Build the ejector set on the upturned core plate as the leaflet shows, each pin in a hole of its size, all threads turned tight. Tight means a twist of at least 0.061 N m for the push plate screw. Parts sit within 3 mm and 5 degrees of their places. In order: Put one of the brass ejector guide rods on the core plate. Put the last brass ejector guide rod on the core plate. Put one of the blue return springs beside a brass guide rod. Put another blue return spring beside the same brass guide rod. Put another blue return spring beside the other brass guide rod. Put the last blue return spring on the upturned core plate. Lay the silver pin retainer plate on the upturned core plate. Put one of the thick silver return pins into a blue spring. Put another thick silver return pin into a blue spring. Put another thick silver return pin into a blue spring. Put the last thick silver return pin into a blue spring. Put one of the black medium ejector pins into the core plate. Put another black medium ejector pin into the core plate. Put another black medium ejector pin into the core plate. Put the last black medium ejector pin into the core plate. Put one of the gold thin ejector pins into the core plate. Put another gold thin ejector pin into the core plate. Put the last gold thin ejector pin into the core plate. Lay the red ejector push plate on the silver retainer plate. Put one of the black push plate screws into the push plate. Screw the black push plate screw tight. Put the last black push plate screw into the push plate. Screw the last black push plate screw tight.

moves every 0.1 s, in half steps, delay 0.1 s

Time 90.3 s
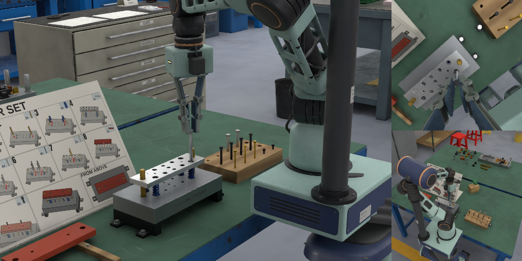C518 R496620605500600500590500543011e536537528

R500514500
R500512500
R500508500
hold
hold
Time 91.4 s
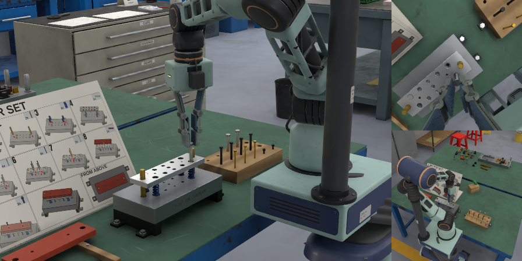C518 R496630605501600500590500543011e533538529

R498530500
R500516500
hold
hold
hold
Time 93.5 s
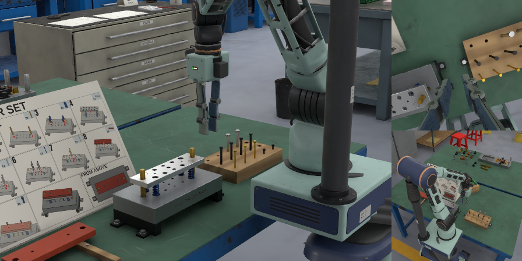C518 R509630640500600499562501579024e533518570

R537522598502464500500e466506584
R535522600502464500500e460514582
R533526592502466500500e472514585
R530538580502470500500e480514583
R521544557502478500500e481516563
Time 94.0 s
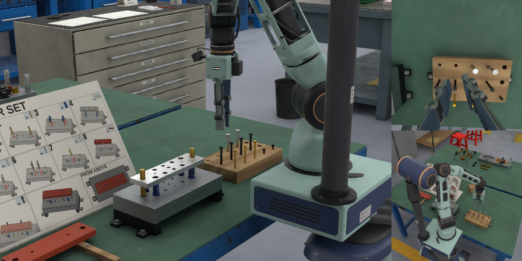C518 R519636666500600499532501595024e524521594

R511540529e482516537
R504530508502496500500
hold
R500504500502500500500
hold
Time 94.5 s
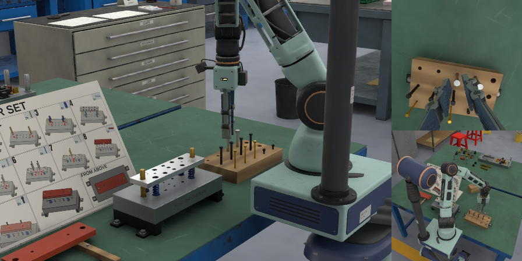C518 R521644671500600499525501597024e522524600

hold
R500500500500500500476
hold
hold
hold
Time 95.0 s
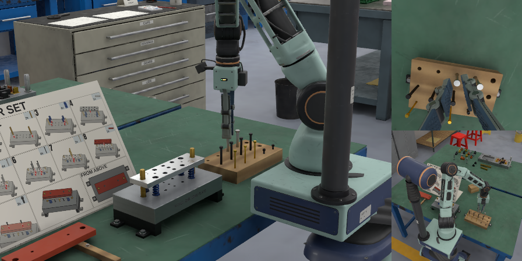C518 R521644671500600500525500597013e522524600

hold
hold
Re492504498
Re476512491
Re463522486
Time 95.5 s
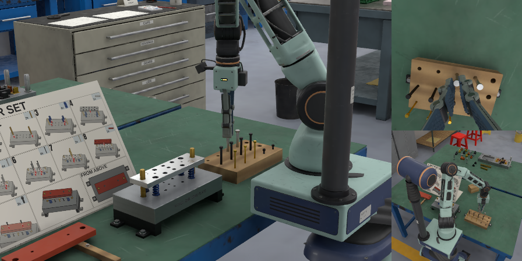C518 R521644671500600500525500597011e519525599

Re457528484
R500498500e457530484
R500488500e473518485
R500476500e497500486
R500450500e515486479
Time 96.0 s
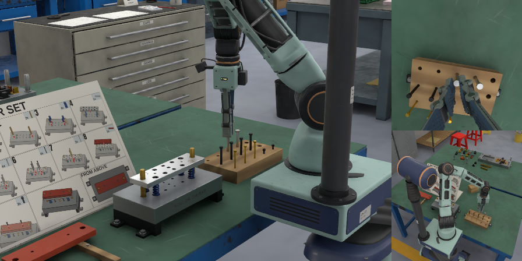C518 R521642671500600500525500597011e512530595

R498426498e524478469
R491414484e528474455
R482412465e531476440
R471430440e528484421
R460454420e521494411
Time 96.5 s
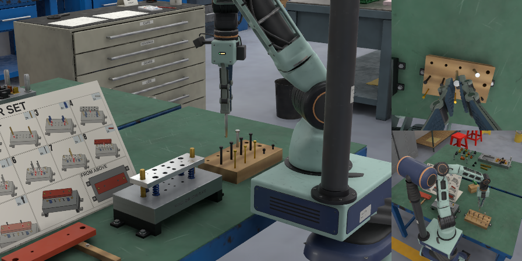C518 R519624668499600500525500597011e518525585

R455474408e515504405
R453482403e511512404
R453484403498500500500e511520406
R453486403e513524411
R453486401e515528413
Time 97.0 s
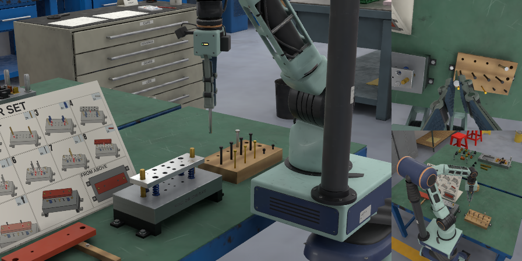C518 R506615641500600501525499597011e523528553

R453486403
R453486405498500500500
R453486405
R453486403
R453486403e523536441
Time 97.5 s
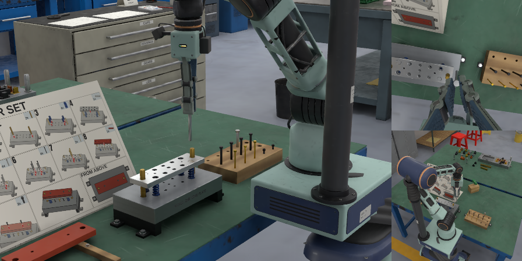C518 R493611615500600501525499597011e530537532

R453486405
R451486403
R455488406e505554450
R457492412e479582445
R465510434e478572459
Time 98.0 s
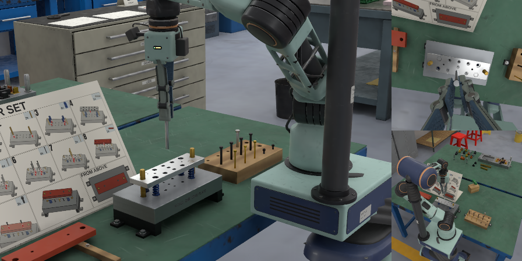C518 R481607589500600501525499597011e532551518

R478528457e483554473
R489536479e489536483
R494532492e493522490
R498520500
hold
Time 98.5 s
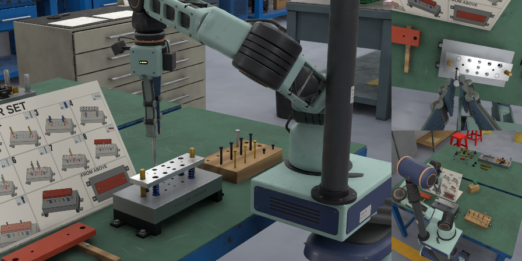C518 R477613581500600500525500597011e529561513

hold
hold
R500510498e496516494
R500522498e492526492
R500526500e494522492
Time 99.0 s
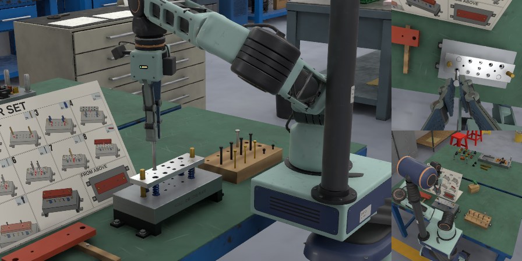C518 R477616581500600500525500597011e529563512

R500524500e496516494
R500522500
R500518500
R500514500
R500512500
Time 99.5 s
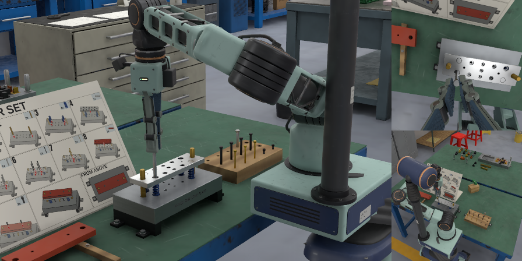C518 R477622581500600500525500597011e528566511

hold
R500502500
hold
hold
R500514500
R500530500
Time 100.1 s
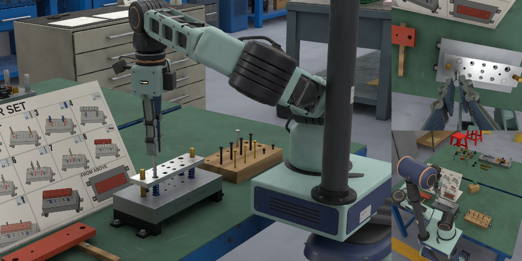C518 R477624581500600500525500597011e528567511

R500546502
R500556502e494526492
R500548502e492530492
R500532500
R500516500
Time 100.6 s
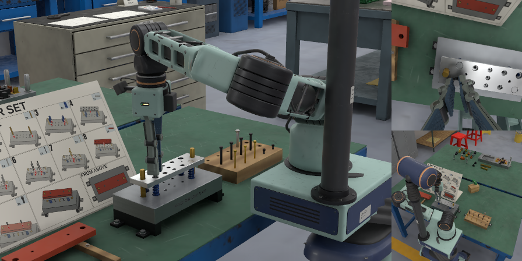C518 R477636581500600499525501597011e526573509

R500506500
hold
hold
R500500502500500500510
hold
R500500500
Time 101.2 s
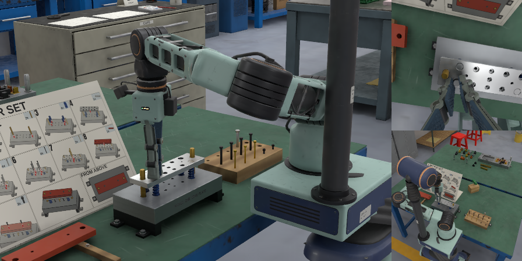C518 R477637581500600500525501597017e526573509

hold
R500498498
R500486500
R502472504
R509454518
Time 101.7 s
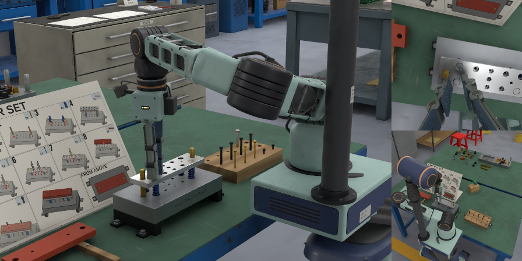C518 R477634581500600500525501597021e527571510

R520446537e489470519
R533462562e477470527
R544488582500500500503e464470536
R547502593e458468544
R549506593e453472550
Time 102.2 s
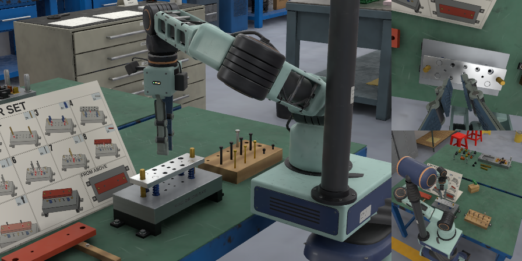C518 R485626597499600499525501597024e520562519

R549508593502500498500
R549510595
R549510593e454470572
R549508593e454472578
R549508595502500498500e457472586
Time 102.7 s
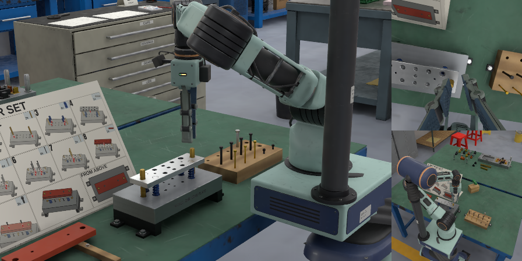C518 R498628622499600499525501597024e507553538

R547508595e461472592
R547508595e467474596
R549508595e473476599
R549508593e481480601
R547508593e485484601
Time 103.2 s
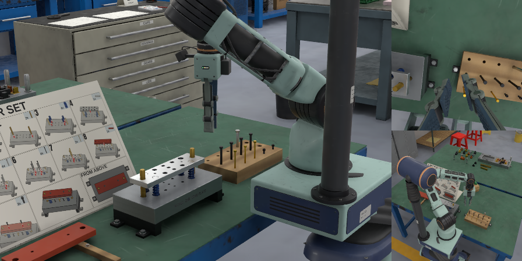C518 R511630648500600499525501597024e499545566

R547508595e488490606
R547510593e494494606
R547514589e499500602
R544522584e501508598
R531538564e498516576
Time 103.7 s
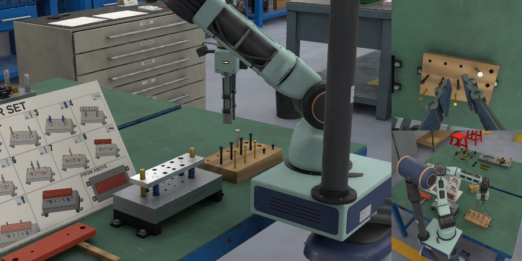C518 R524633673500600499525501597024e498544595

R518552537e495520552
R509548516e493518528
R502534504
R500516500
R500506498500500500500
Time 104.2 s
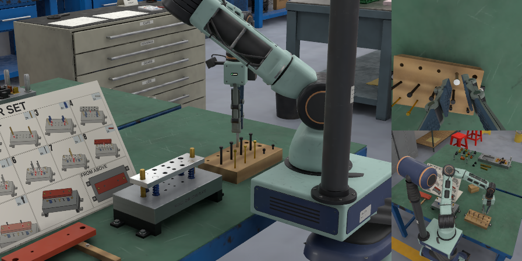C518 R528644680500600500525500597024e496547603

R500500500
hold
hold
hold
R500500500500500500476
hold
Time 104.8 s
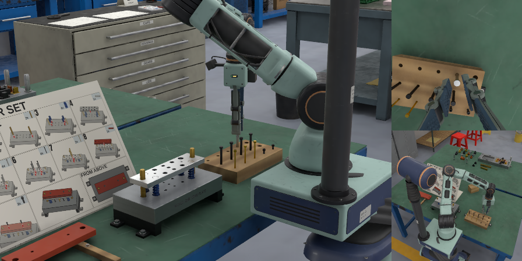C518 R528644680500600500525500597024e496547603

hold
hold
hold
hold
R500494500
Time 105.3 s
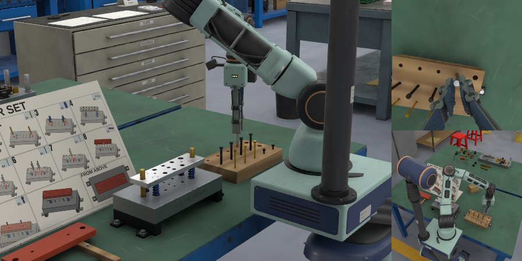C518 R528644680500600500525500597011e496547603

R500482500
R498460498
R496436496e509482478
R491422485e510478464
R482418467e511476444
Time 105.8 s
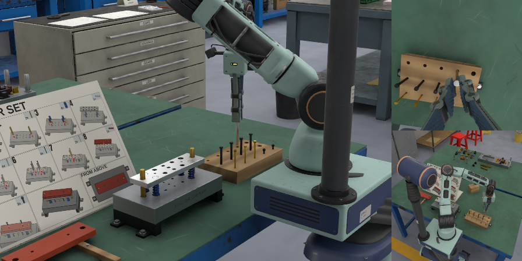C518 R527631679500600500525500597011e499543598

R471430444e508480424
R460452426e503492410
R452470415e501502402
R451480409e503510400
R451482409e507514400
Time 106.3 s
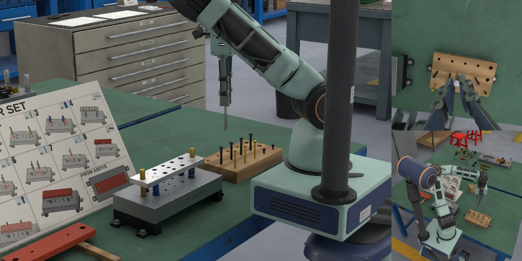C518 R516618659500600501525499597011e500542572

R453482411498500500500e509520404
R451482409e513524405
R451482409e519526411
R451484411e522528415
R451484411e524530421
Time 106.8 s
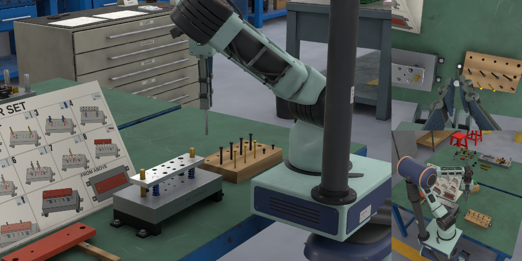C518 R503613634500600501525499597011e504549546

R451482411e528530425
R452482413e530530431
R456490422e527530441
R465502436e528516455
R476514459e528500471
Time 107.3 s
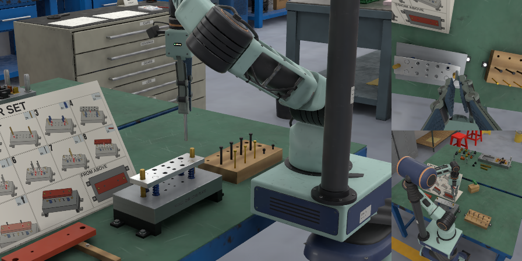C518 R492610613500600500525499597011e512557528

R489522481e523490485
R496520496e512492493
Re506494496
R500502500
hold
